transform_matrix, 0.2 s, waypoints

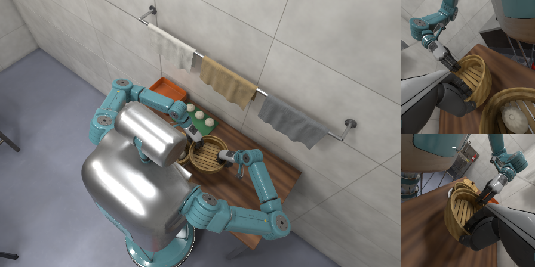R 366 -151 140, 0 0 -100, 0 100 0, 11, tips 15 36 124, 21 61 125, 4 63 125. L 358 31 140, 0 0 -100, -8 100 0, 11, tips 15 -37 124, 20 -63 124, 4 -64 125. Base. Camera -173 -340 1372, 42 27 -87, 62 -79 6
right matrix: -1.000 -0.002 -0.002 0.366 -0.002 1.000 -0.001 -0.151 0.002 -0.001 -1.000 0.140; gripper: 0.011; thumb: 0.015 0.036 0.124; index: 0.021 0.061 0.125; middle: 0.004 0.063 0.125
left matrix: -0.997 -0.084 0.000 0.358 -0.084 0.997 0.002 0.031 0.000 0.002 -1.000 0.140; gripper: 0.011; thumb: 0.015 -0.037 0.124; index: 0.020 -0.063 0.124; middle: 0.004 -0.064 0.125
base: 0.000 0.000 0.000

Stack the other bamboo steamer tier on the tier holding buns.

right matrix: -1.000 0.002 0.002 0.366 0.002 1.000 -0.004 -0.151 -0.002 -0.004 -1.000 0.140; gripper: 0.000; thumb: 0.017 0.053 0.118; index: 0.020 0.050 0.121; middle: 0.004 0.057 0.123
left matrix: -0.997 -0.078 0.001 0.357 -0.078 0.997 -0.004 0.031 0.000 -0.004 -1.000 0.140; gripper: 0.000; thumb: 0.017 -0.053 0.118; index: 0.020 -0.054 0.122; middle: 0.004 -0.057 0.122
base: -0.031 0.028 0.000
